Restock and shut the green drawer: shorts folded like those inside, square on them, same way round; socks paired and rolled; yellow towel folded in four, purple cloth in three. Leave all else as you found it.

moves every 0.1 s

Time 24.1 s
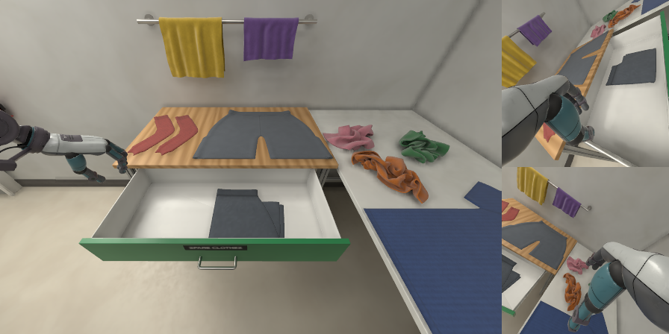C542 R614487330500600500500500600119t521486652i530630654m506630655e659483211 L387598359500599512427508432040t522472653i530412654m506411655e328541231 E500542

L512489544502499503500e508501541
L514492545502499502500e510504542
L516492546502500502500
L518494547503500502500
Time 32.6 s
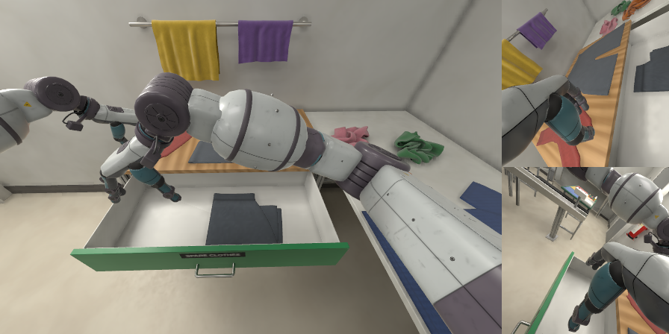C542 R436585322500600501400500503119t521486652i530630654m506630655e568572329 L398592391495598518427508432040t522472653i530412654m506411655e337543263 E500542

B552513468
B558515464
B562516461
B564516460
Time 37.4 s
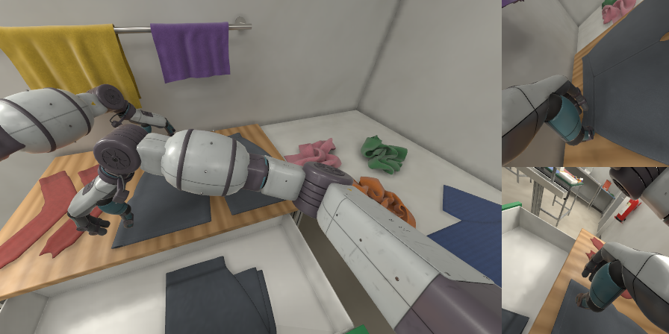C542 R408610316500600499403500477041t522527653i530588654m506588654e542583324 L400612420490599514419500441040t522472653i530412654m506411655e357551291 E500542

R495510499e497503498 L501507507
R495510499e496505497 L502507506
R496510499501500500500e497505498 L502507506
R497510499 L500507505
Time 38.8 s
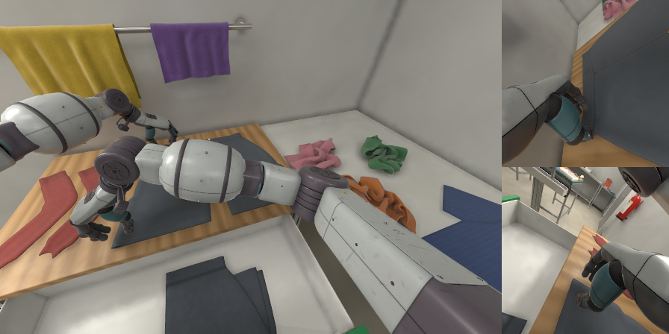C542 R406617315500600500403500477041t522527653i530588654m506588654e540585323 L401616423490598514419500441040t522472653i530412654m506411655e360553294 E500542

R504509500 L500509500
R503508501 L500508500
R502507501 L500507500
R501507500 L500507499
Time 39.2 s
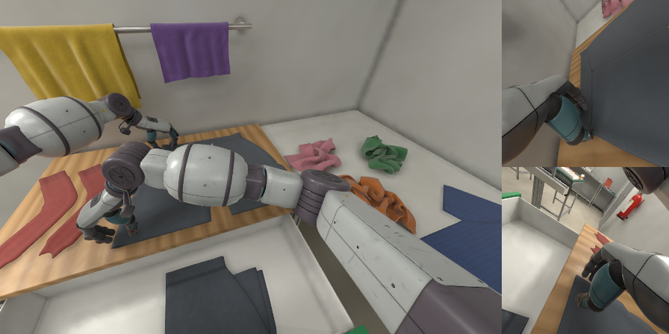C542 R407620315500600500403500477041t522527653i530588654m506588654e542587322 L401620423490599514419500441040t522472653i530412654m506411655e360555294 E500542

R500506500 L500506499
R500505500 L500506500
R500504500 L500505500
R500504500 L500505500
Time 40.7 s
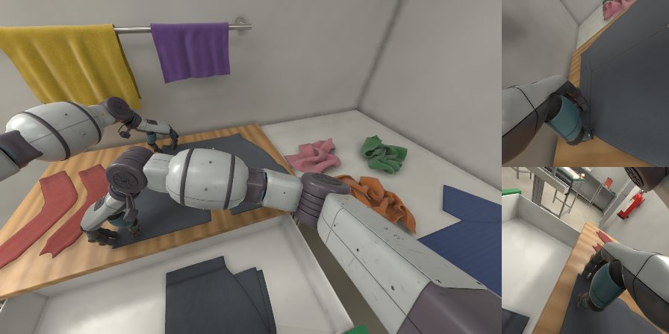C542 R407623316500600500403500477041t522527653i530588654m506588654e542589321 L401622423493599515419504441040t522472653i530412654m506411655e360557294 E500542

L500504500500501498500
R500502500
hold
L500503501500500500500t500500501
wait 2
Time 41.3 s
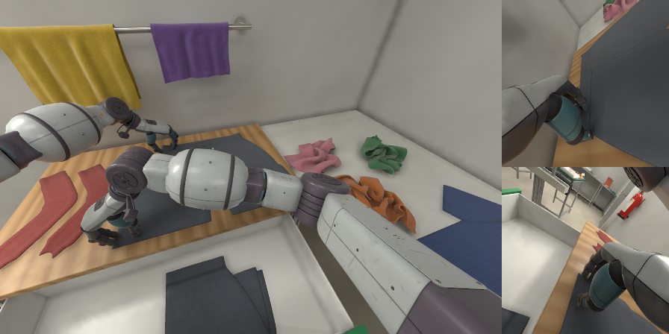C542 R407623316500600501403500477040t521527653i530588654m506588654e542589321 L401622423495599516419505442040t522472654i530411655m506411655e359557294 E500542

L500504500
R501502501t500503500i500497500m500498500 Lt500498500i500503500m500503500
R502502501t500505500i500498500m500499500 L501504501t500494499m500503499
R503503502t501514497i500492498m500495498 L502504502t501485497i499509498m500505498
R503503502t502525493i500485496m500491497 L503504503t502475493i499515496m500508497
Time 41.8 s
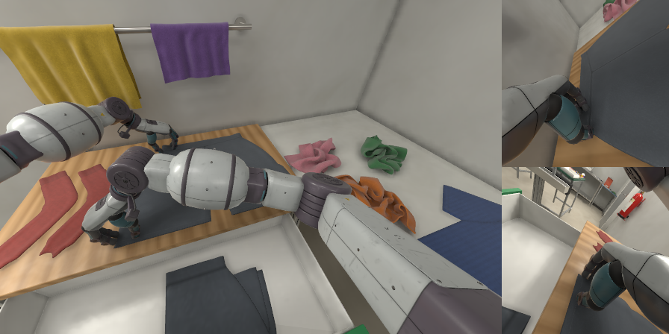C542 R408623316500600501403500477033t521532653i530585654m506586654e543589321 L401622424495599516419505442032t521467653i530414654m506415654e360557294 E500542

R502502501t503530490i500481495m500489497 L503503503t503471490i499519494m500510497
R502501500t503523492i500486496m500491498 L502502502t502478492i500516496m500508498
R502500500t502513496i500491498m500493499 L501501501t501486495i500511497m500506499
R503500500t501512496i500491497m500495499 L501501501t501491498i500509498
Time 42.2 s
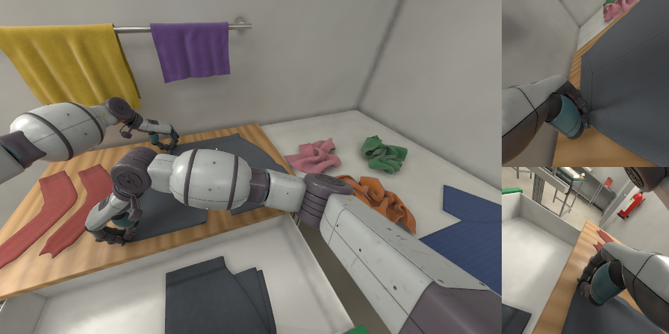C542 R409624316500600500403500477001t523553647i530573651m506575651e544590321 L402622424495599516419505442002t523447647i530426652m506424651e361558294 E500542

R503500501t502513496i499488497m500495500 L502502502t501487495i500512496m500505499
R503501501m500494499 L502502502t501486495i500513496m500506499
R503501501t502515495i499485496m500493499 L503502503t501484494i500514496m500506499
R503501501t502516494i500485495m500493498 Li499515495
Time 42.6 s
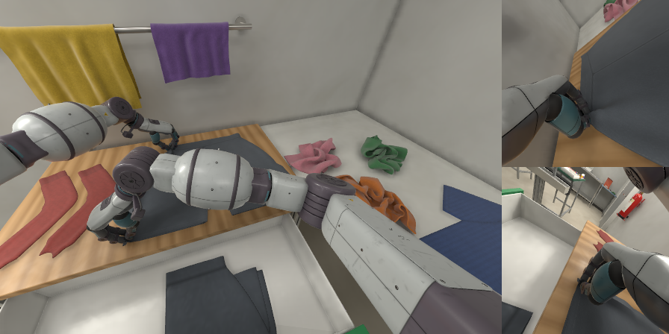C542 R410624316500600500403500477000t523554648i529573653m506573652e546590321 L403622425495599516419505442000t524447648i530427652m506428651e361558295 E500542

R503501502t502518493i500483494m501493498 L503502502t501482493i499516495m501505499
R503502502m501492497 L502502502i499517494m501506498
R503502501 L502502503t502481492i500517494
Rt502517493i500483494 Lm500506498
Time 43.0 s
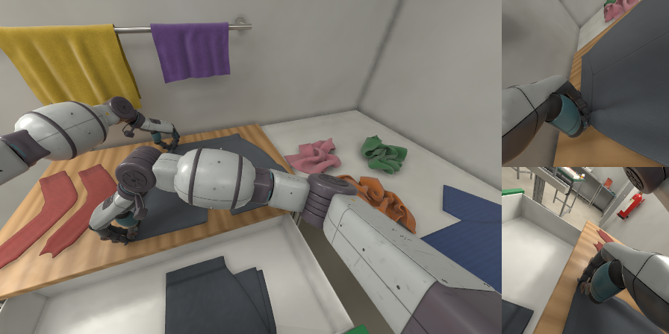C542 R412624317500600500403500477000t522554649i529573653m506572653e547590321 L404622426495599516419505442000t523447649i529427653m506429652e362558296 E500542

Rt502516494i500484495m500493498 Lt502481492
Rt502518493i500483494m500492497 Lm500506498
R500502501t502520492i500481493m500491497 Lt502480492i500518494
Rt503522490 Lt502479491i500518493m500506497
Ri500480492m501491496 Li500519493m500507497
Rm501491496 Lt501478490
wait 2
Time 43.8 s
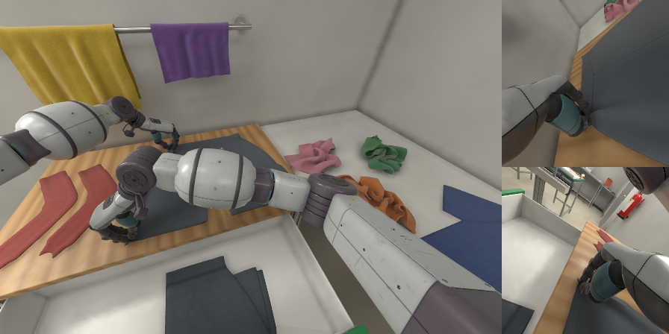C542 R412623317500600500403500477000t522553650i529572654m506571654e547590321 L404622426495599516419505442000t524447650i531428654m506431652e362558296 E500542

R504497502 L503501501i498519492
R507492503 L505498501500500501500
R511486505i500480492m501490496 L508494502501501502500
R514481505 L509490503502501502500t501480492i499518493m501505498
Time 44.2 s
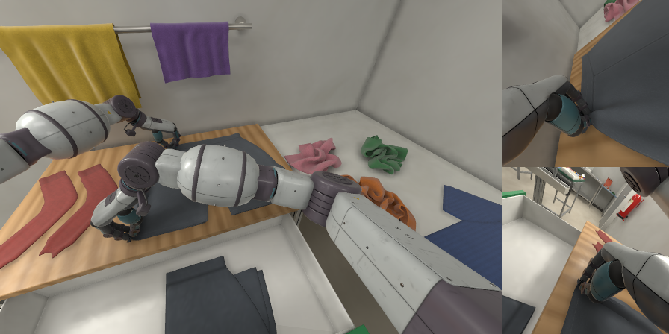C542 R415620317500600500403500477000t523553650i529572654m506570654e549588322 L406621426494598516419505442000t523447650i529428654m506432652e362557296 E500542

R517477505t503523490 L510487503502501502500t500486495i500513495m501502499
R519475506i500479492e515485506 L511485503502501502500t500493498i500509497m500499501
R520475507e516484506 L512485503503502502500t500494498
R521475508m500490495e517486505 L512486504503502502500
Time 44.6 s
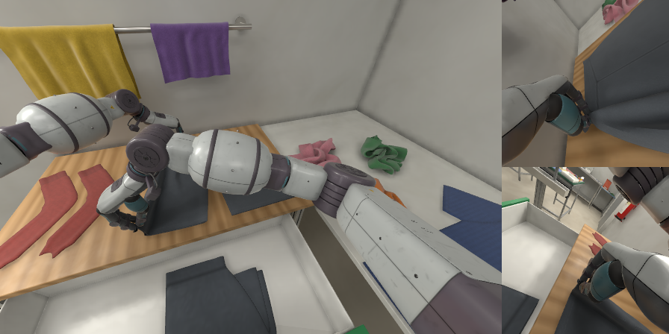C542 R423610320500600501403500477000t523553651i530572655m507570654e556583324 L410615428491598520417504444000t523447651i530427654m506432652e363554297 E500542

R521476507t502524489i499479491e516488504 L513487504502501502500
R521476507e516487504 L513487504502501502500
R521478507 L513488504503501502500
R521479508 L512489504503501503500
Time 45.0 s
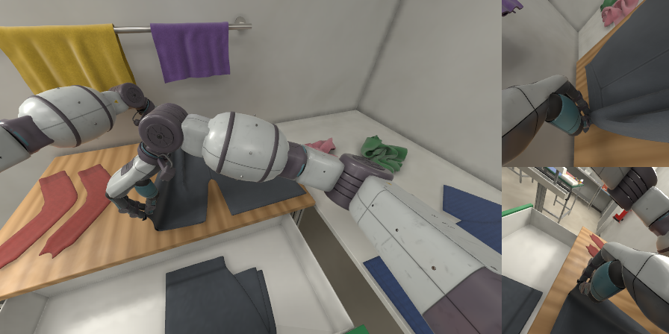C542 R432600323500600501403500477000t523553651i530571655m506569654e563578326 L415609429489597524416503445000t523448651i529427654m506432652e364552299 E500542

R521480507 L512489503503502503500
R521481507 L512490503502502502500
R521483507 L512491503502501502500
R521483508 L512491504503501502500
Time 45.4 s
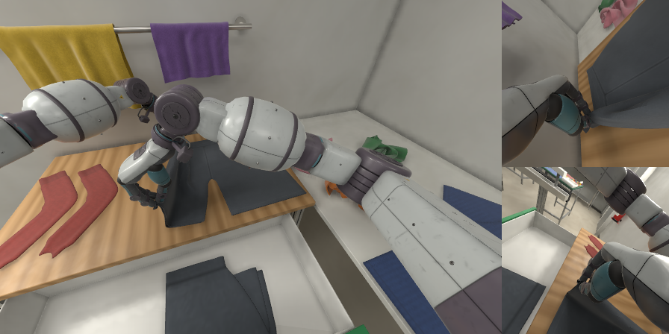C542 R441591326499600501403500477000t523553651i530571655m506569654e571574326 L420605431485595527415502447000t523448651i529427654m506432652e365549300 E500542

R521485507 L513491504503502502500
R521486507 L513492504502502502500
R521487507 L512493503502501503500
R521488508 L512494503503501503500
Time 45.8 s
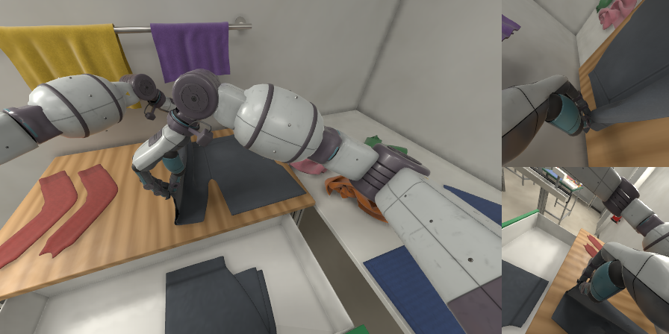C542 R450585329499600501403500477000t523553651i530571655m506569654e578572325 L426601433483594531414501449000t523448651i529427654m506432652e367548302 E500542

R521489508e517491498 L512494504503501502500
R521491507 L512495504503501502500
R521492507499500499500 L512495504502501502500
R521493507 L513496503502501502500
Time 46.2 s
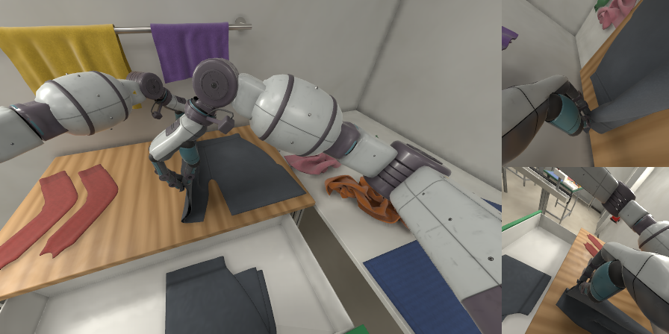C542 R459581332500600500403500477000t523553651i530571655m506569654e585569324 L431599434480592535413500450000t523448651i529428654m506432652e369547304 E500542

R521493508 L512496504501501501500
R521494508 L512498504
R521496507 L512498504e507495506
R521497507 L512498504
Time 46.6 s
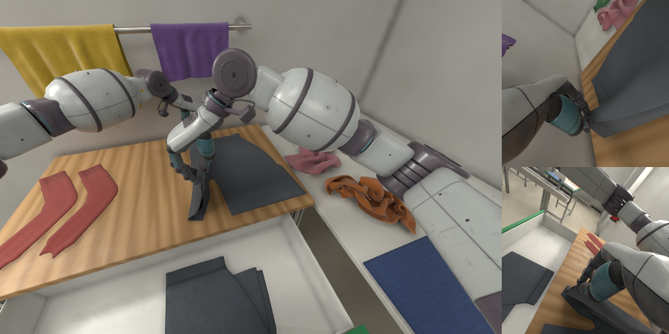C542 R468579335500600500403500477000t523553651i530571655m506569654e592568322 L436598436480591536413500451000t523448651i529427654m506432652e372545306 E500542

R522498507500500501500 L512498504500500501500
R522499507499500502500 L512500504499500502500
R522501507499500503500 L513500504499501503500
R522502508499500503500e523505488 L513500504498501503500
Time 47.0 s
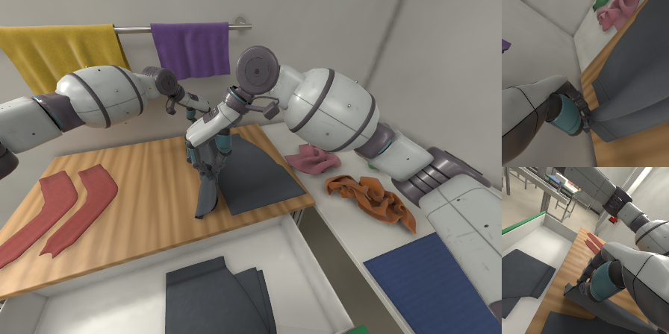C542 R477578338497600499403497477000t523553651i530571655m506569654e600570318 L441597438478591535413497452000t523448651i529428654m506432652e376544310 E500542

R522503508498500504500 L512501504498500503500
R521504508498500504500 L512502504498500503500
R513503504 L508502503
R504501501 L503500501500500501500
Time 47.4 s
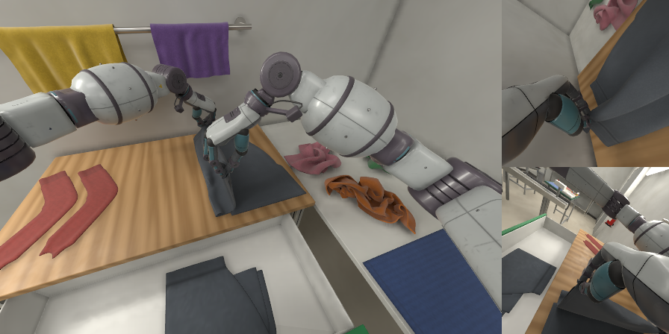C542 R485580341492600497403491477000t523553651i530571655m506569654e607573314 L446598439474591532413492452000t523448651i529428654m506432652e381543313 E500542

hold
hold
hold
hold
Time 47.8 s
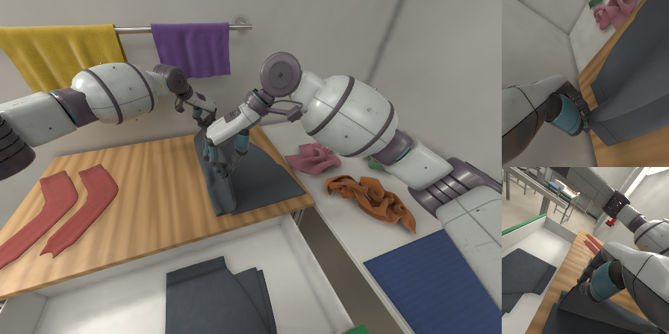C542 R485580341492600497403492477000t523553651i530571655m506569654e608573314 L446598439474591533413492452000t523448651i529428654m506432652e381543313 E500542

R501500501 L501500501
hold
hold
L500500500
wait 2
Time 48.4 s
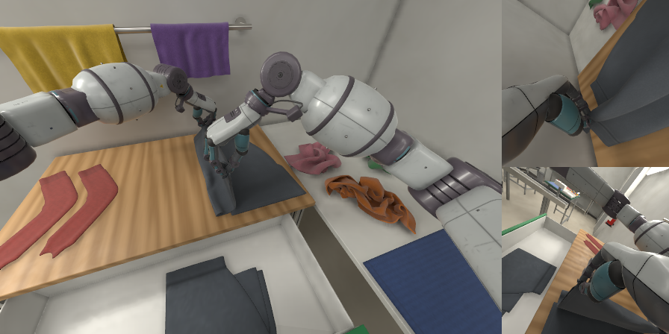C542 R485580341492600497403492477000t523553651i530571655m506569654e608573314 L446598439474591533413492452000t523448651i529428654m506432652e381543314 E500542

hold
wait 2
R510503503500500502500 L506502502499500501500
R520506506499500504500 L511503504498501503500
R526508508498500505500 L515504505498501504500
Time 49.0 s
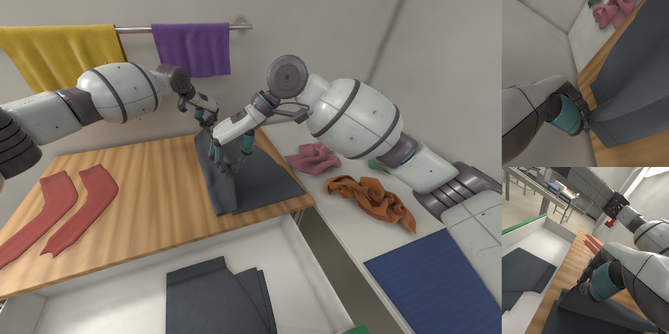C542 R489581342489599497403489477000t523553651i530571655m506569654e612575311 L448599440472591531413490452000t523448651i529428654m506432652e385543315 E500542

R526509508498500505500 L516504505498501504500
R524511508498500504500 L513506504498500504500
R522513508498500504500 L513506504498500504500
R523513508499500504500e518508483 L513507505498500504500
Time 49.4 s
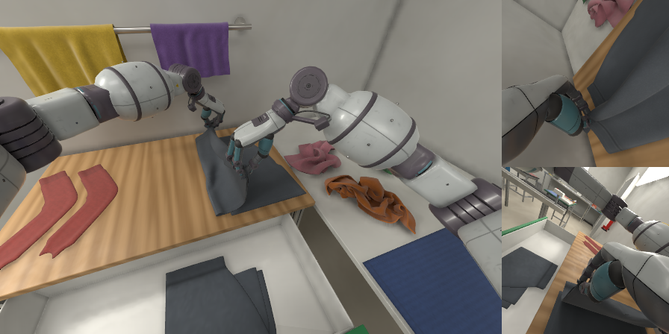C542 R499585345482598494404481477000t523553651i530571655m506569654e619580304 L453601442467590529413484453000t523448651i529428654m506432652e392542320 E500542

R524515508499501504500e518507483 L514508504498501503500
R524516508498500504500 L514508504498501503500
R524518508498500504500 L513509504498500504500
R523519508499500504500 L514510505498500504500
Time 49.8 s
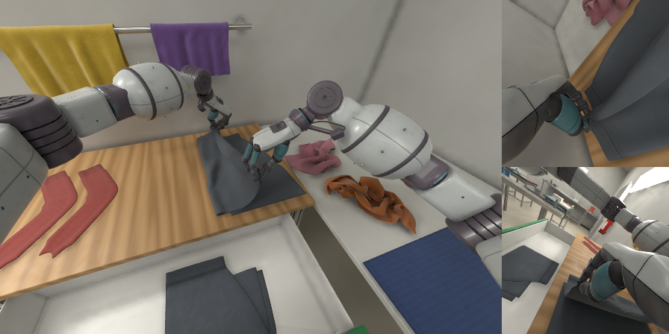C542 R507591348477597492406476478000t523553651i530571655m506569654e625584296 L458604443464589527414479455000t523448651i529428654m506432652e400543323 E500542

R524521508499500504500 L513511505498501504500
R523521508498500504500 L514511504498501504500
R524522508498500504500 L513511504498500504500
R523524508499500504500 L513513505498500504500
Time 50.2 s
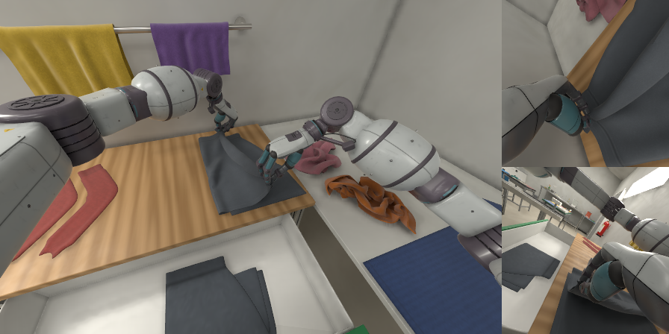C542 R518601352470595490408468478000t523553651i530571655m506569654e630589289 L465610445458588523415471456000t523448651i529428654m506432652e409544327 E500542

R523525508499500504500e509508485 L513514505498501503500
R521524507499500503500e508506487 L513512504499501503500
R519523506499500503500e505507488 L511511503499500503500
R516520505499500503500e503507490 L509510503499500503500
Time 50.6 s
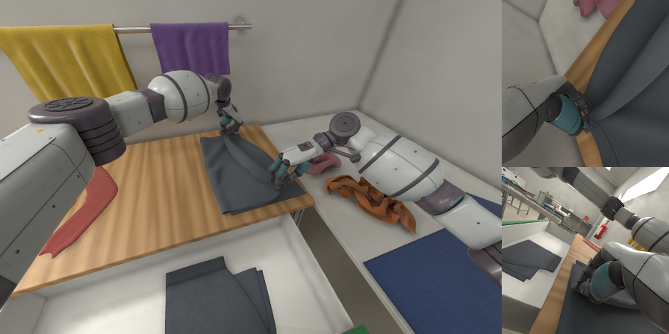C542 R527611355464593488410462479000t523553651i530571655m506569654e633593283 L470615447454586522416466457000t523448651i529428654m506432652e418546329 E500542

R515519505499500502500 L508510503499501502500
R512516504499500501500 L507509502499501502500
R510513503499500501500 L506507502
R508510502 L504505502499500501500
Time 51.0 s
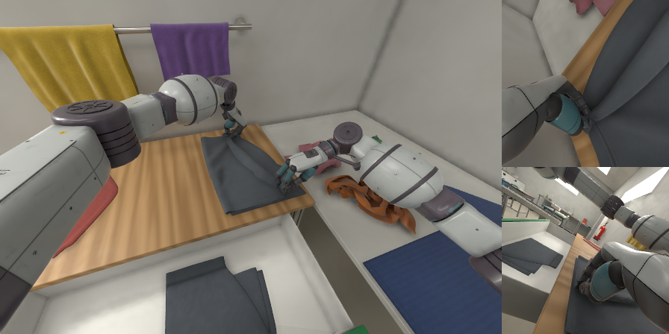C542 R532618357461591487411459479000t523553651i530571655m506569654e633595281 L473619448452585521417463459000t523448651i529428654m506432652e425548330 E500542

R506508502500501501500 L503504501499500501500
R503504501 L502502500500500501500
L500501500
R500500500
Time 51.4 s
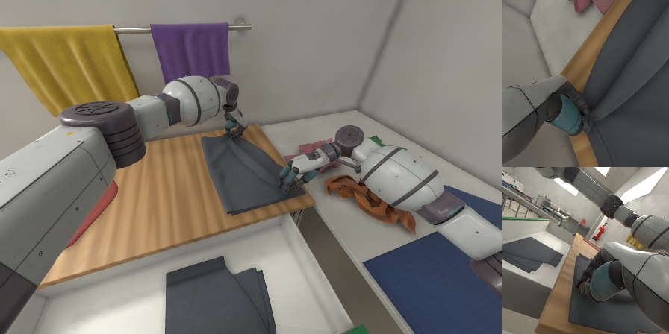C542 R534620357460591487411458480000t523553651i530571655m506569654e633596280 L473620448451585520417462459000t523448651i529428654m506432652e427548331 E500542

hold
hold
hold
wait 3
R504501500 L502500501
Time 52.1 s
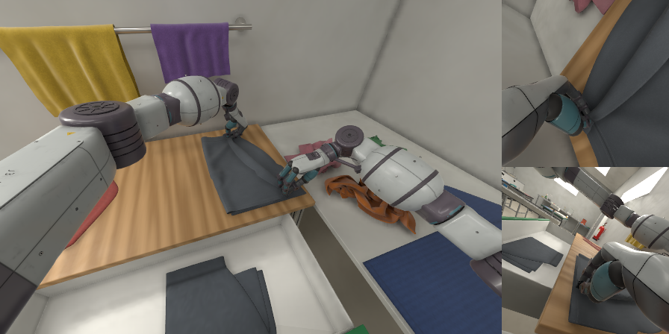C542 R534620357460591487411458480000t523553651i530571655m506569654e634596280 L473620448451585520417462459000t523448651i529428654m506432652e427548331 E500542

R507501501 L505500502
R509501501 L506500502
R508501501 L506500502500500499500
R505500501501500497500t501515494i499486494m500496497 L504500502500500497500t499499500i500504499m500497501
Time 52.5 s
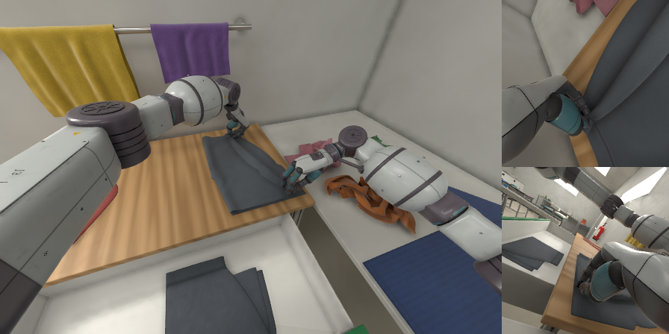C542 R537621358460591487411459480000t523553651i530571655m506569654e634596279 L476620449452586520417463459000t523448651i529428654m506432652e429549331 E500542

R503499501502500494500t499496500i499500498m500505499 L502500501501500494500t498509502i500497500m500491502
R502498500502500492500t499484503i500509500m500511501 L500499501501499492500t498516502i500492500m500487502
R501498500502500492500t499481502i500510500m500511501 L500499501501499491500t499517502i500490501
R500497501503500493500t499484502i500510501m500508501 L501499501501499491500i500493501
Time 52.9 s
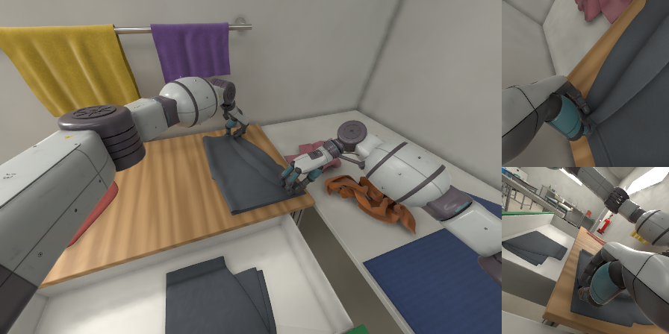C542 R539620358471595490407469479022t522538653i530580654m506580654e635593280 L477620450462590520414473457023t521463653i529420654m506420654e426550331 E500542

R500498500503500493500t499493501i500504501 L501499500501500492500t500504500
R500498500503500492500t500499500i500501500 L501498500501500492500
R501498501502500492500t500501500i500499500e502489506 L500498501501499492500
R502498501502500493500 L501499501501499491500
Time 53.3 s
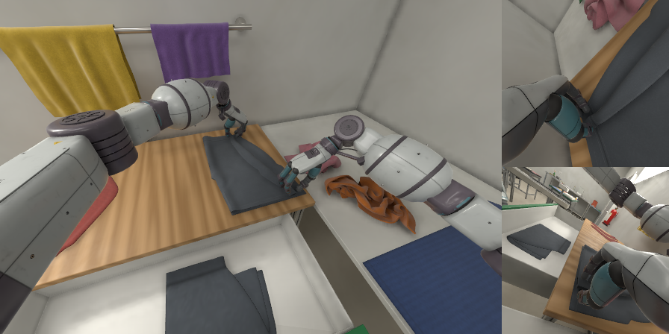C542 R539620358480598494405479478027t521534653i530582654m506582654e636589282 L477619450471593521412483457026t522465653i529419655m506419655e421553329 E500542

R503499501502500493500 L503500501500500492500
R505500501502500495500 L504500502500500495500
R507500502 L507500503
R510500503 L510500503
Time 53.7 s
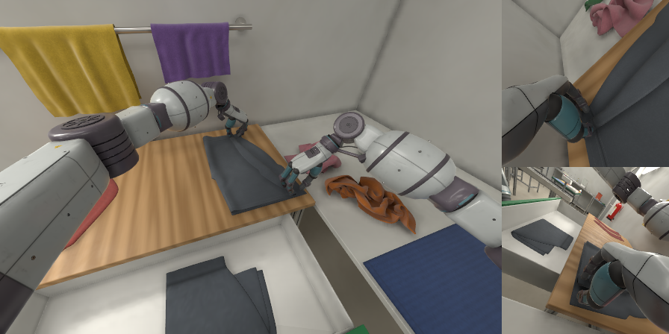C542 R542619359487599496403487478027t521535653i530581654m506582654e637587283 L480619451479595522411490456026t521465653i529419655m506419655e420555329 E500542

R512500504 L512500504
R512500504 L513500504
R512500504 L513500504
R511500504 L511500504
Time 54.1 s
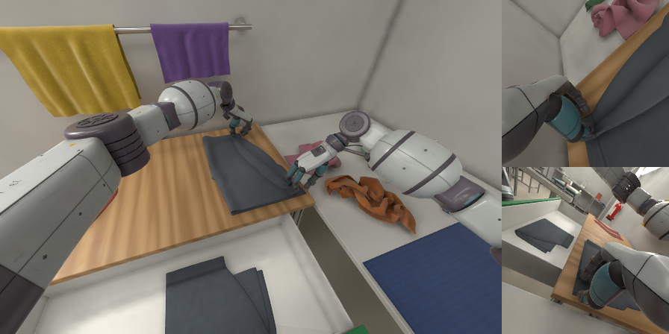C542 R547619361487599496404486478027t521535653i530581654m506582654e638586282 L485619452479595521411490456026t521465653i529419655m506419655e426554330 E500542

R510500504 L510500503
R508498503 L507498502
R507495502 L507495501
R506491502 L506492500
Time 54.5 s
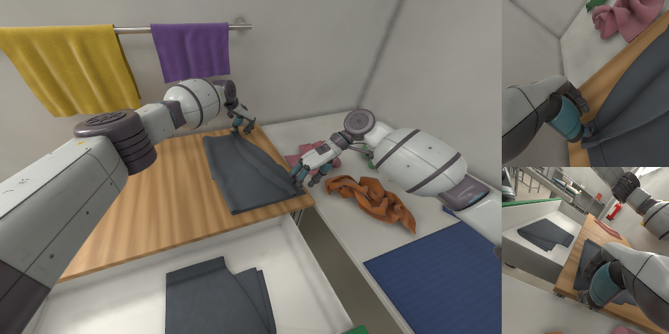C542 R551618362487599496404486477027t521535653i530581654m506582654e639586281 L489618453479595522411490456026t521465653i529419655m506419655e430554331 E500542

R506488502 L506489498
R505484502 L506486497
R505482501e503490503 L505484497
R504480501e503489504 L505482496
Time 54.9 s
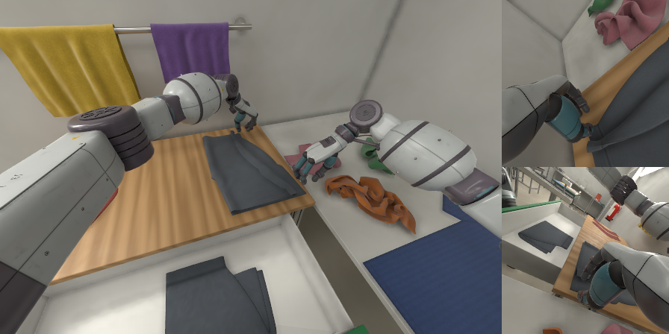C542 R553611363487599496403486478027t521535653i530581654m506582654e640583282 L491612452479595522411490456026t521465653i529419655m506419655e429551331 E500542

R503480501e502491504 L504482495
R501488501 L503488496
R500495501
R500500500
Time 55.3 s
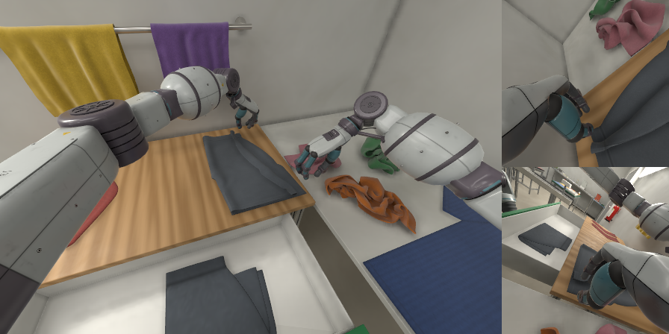C542 R553606363487599496404486478027t521535653i530581654m506582654e640580283 L492607451479595522411490456026t521465653i529419655m506419655e427548331 E500542

hold
hold
hold
R499500500
R499500500 L500499500
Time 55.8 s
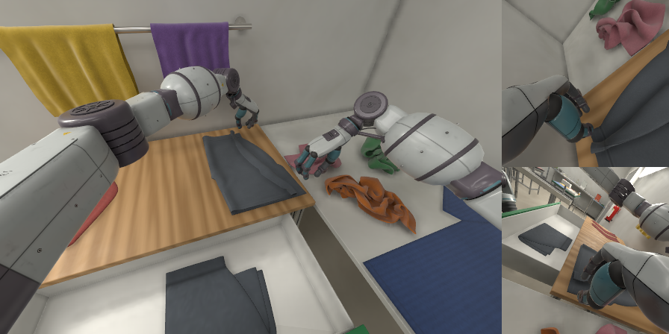C542 R553606363487599496404486478027t521535653i530581654m506582654e640580283 L492607451479595522411490456026t521465653i529419655m506419655e427548331 E500542

hold
hold
hold
R480500502500500499500t500503500i500497500m500497500 L490500487499499498500t500497501i500504500m500504500
R461500504501500497500t500505500i500496500m500495500 L480500474498499496500t500496501i500506500m500505500e451499490
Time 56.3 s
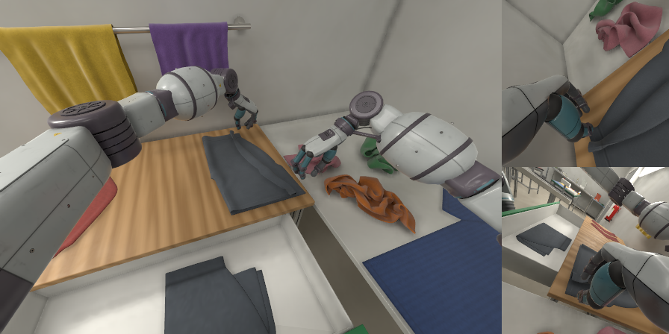C542 R547606363488599496403487478024t521536653i530580654m506580654e638580285 L489607447480596521411491456023t521464653i529420655m506421655e423548330 E500542

R450501504501499496500i500496500 L474501470497499494500t500495500i500506500m500505500
R453500505501500496500t500504500i500496500m500495500 L476501470496499493500i500503499m500501499
R459502505502500497500i500498500m500499500e477501522 L480502472496499494500t501491497i500506498m500503499
R464503505502500497500t501510497i500494498m500497499e479499520 L484502474496499494500t500499500i500501500m500501500
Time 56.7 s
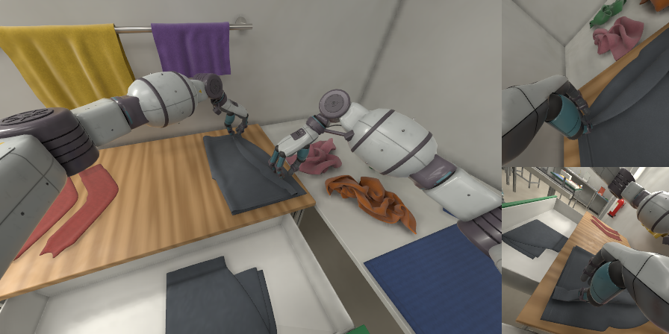C542 R530607366494600498403493477015t521541653i530575654m506576654e628582295 L481608435488598517411496455011t522457652i529427654m506425654e403549324 E500542

R466503505502500497500t500501500i500499500m500499500 L486502476496499494500t500496499i500504500m500502500
R468503505501500497500t500504499i500497500m500498500 L486502478496499494500t500493498i500505498m500503499
R472503505501500497500t499495501i500503501m500500501 L487502480497499494500t499502500i500498500m500500501
R476503505502500497500t500501500i500499500m500499500 L491504482497499494500t499504502m500499501
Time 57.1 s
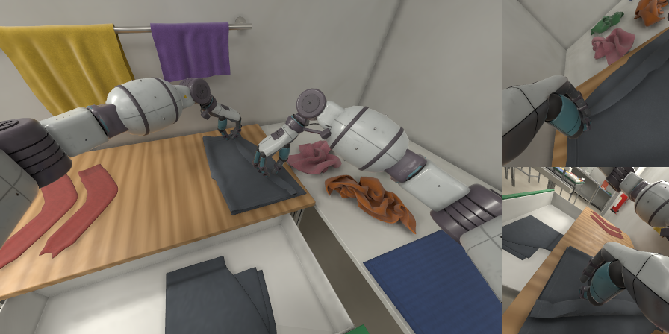C542 R518608368498600499403498477009t522544652i530573654m506574654e619582303 L476608426495599513412501453004t522453651i529430653m506427654e390552318 E500542

R479506505t500497501i500502500m500501500 L494506483t499506502
R482509506 L496508484t500502501
R483513507 L498511484499500500500
R484516507 L498514485
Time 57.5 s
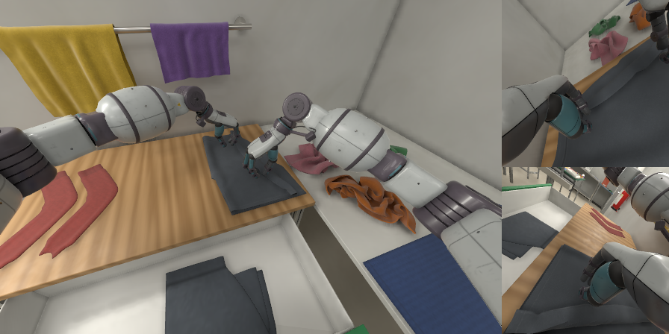C542 R509613371500600500403500477013t522542653i530575654m506575654e612584307 L474612418497599511412503453013t521459653i529425654m506425655e383554314 E500542

R486517505 L498515487
R488516505e492503503 L498515489
R491513503e494502503 L499512492
R496510503 L500510495
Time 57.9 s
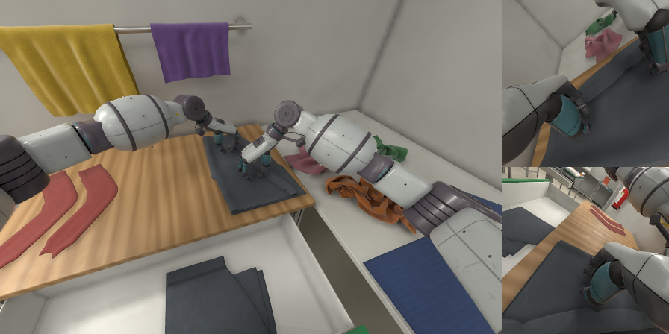C542 R504619373500600500403500477013t522541653i530575654m506575654e608586308 L473618414498599511412503453013t521459653i529425654m506425655e380557311 E500542

R502508502 L504507498
R506504503 L509504502
R511502503 L513502504
R513502504 L515502505
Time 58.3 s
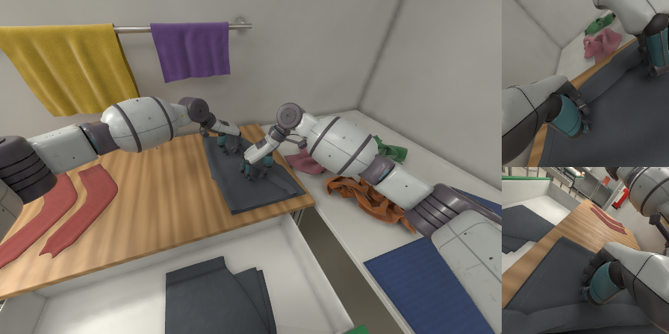C542 R507621374500600500403500477013t522541653i530575654m506575654e609587307 L477620415498599511412503453013t521459653i529425654m506425655e382558312 E500542

R514501505 L515501505
R514500505 L515500505e512497508
R514500505 L515500506e513497508
R514500506 L516499506e514499508
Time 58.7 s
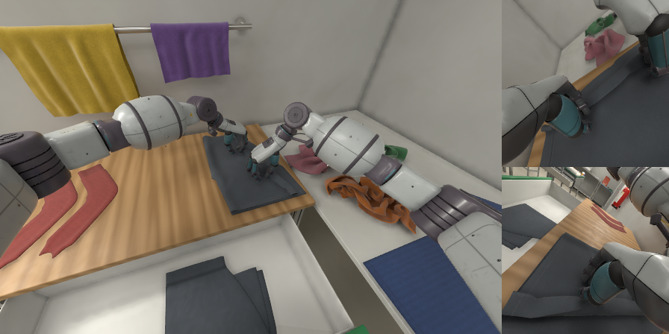C542 R513621376500600500403500477013t522541653i530575654m506575654e611586306 L484620418498599511412503453013t521459653i529425654m506425655e388557316 E500542

R515500506 L517501506e514501507
R516500506 L518501506e514500507
R517500506 L518500507
R517500507500500499500 L518499507
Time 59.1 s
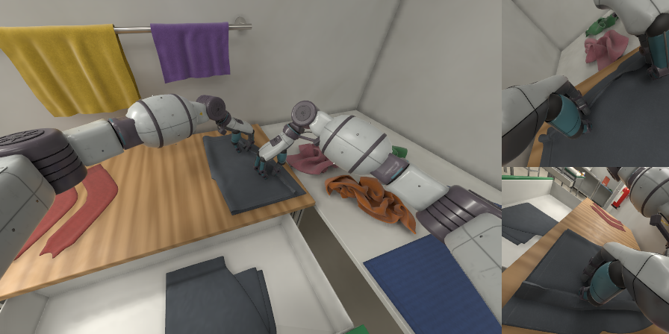C542 R519621378499600500403499477013t522541653i530575654m506575654e614585305 L491620420498599511412503453013t521459653i529425654m506425655e394558319 E500542

R517500507 L518500507
R517500507 L518501507
R517500507 L518500507
R517500506 L518500506
